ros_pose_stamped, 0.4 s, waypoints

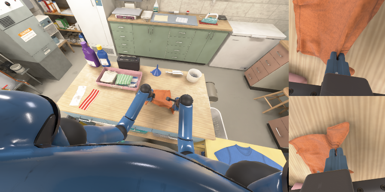R 481 -151 138, 26 7 -96, -96 0 -26, 2. L 528 46 118, 27 -18 -95, -96 0 -27, 4. Base. Camera 98 15 852, 52 11 -85, 21 -98 0
right_pose: {position: {x: 0.4806, y: -0.1511, z: 0.1383}, orientation: {x: -0.704, y: 0.697, z: -0.069, w: 0.119}}
right_gripper: {position: 0.0025}
left_pose: {position: {x: 0.5281, y: 0.0462, z: 0.1182}, orientation: {x: -0.688, y: 0.708, z: -0.159, w: 0.033}}
left_gripper: {position: 0.0038}
base: {forward: 0.0000, left: 0.0000, turn_left: 0.000}

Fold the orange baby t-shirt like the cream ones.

right_pose: {position: {x: 0.4515, y: -0.1519, z: 0.1213}, orientation: {x: -0.705, y: 0.700, z: -0.048, w: 0.100}}
right_gripper: {position: 0.0036}
left_pose: {position: {x: 0.4998, y: 0.0458, z: 0.1067}, orientation: {x: -0.693, y: 0.708, z: -0.135, w: 0.011}}
left_gripper: {position: 0.0000}
base: {forward: 0.0000, left: -0.0001, turn_left: 0.000}
